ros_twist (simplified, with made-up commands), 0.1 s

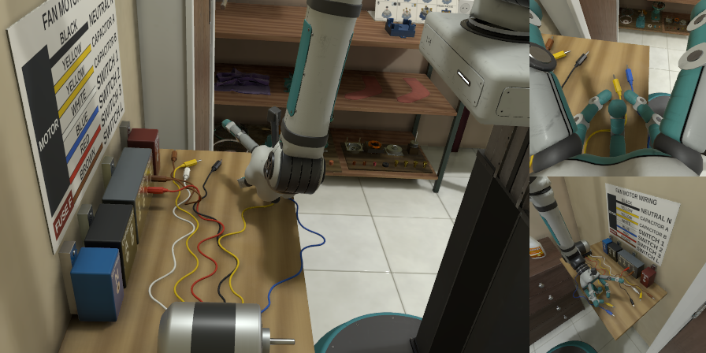R 450 22 42, 14 -82 -56, -66 35 -67, 89, tips 0 -119 127, 112 -36 129, 11 15 147, 12 -17 93, -17 -6 147. Base. Camera 492 847 556, -4 -85 -53, -100 1 7

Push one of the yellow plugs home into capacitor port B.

twist: {linear: {x: 0.014, y: -0.044, z: -0.039}, angular: {x: 0.01, y: -0.04, z: 0.08}}
gripper: {position: 0.090}
thumb: {thumb_x: 0.000, thumb_y: 0.000, thumb_z: 0.000}
index: {index_x: 0.000, index_y: 0.000, index_z: 0.000}
middle: {middle_x: 0.000, middle_y: 0.000, middle_z: 0.000}
ring: {ring_x: 0.000, ring_y: 0.000, ring_z: 0.000}
little: {little_x: 0.000, little_y: 0.000, little_z: 0.000}
cmd_vel: {linear: {x: 0.000, y: 0.000}, angular: {z: 0.00}}
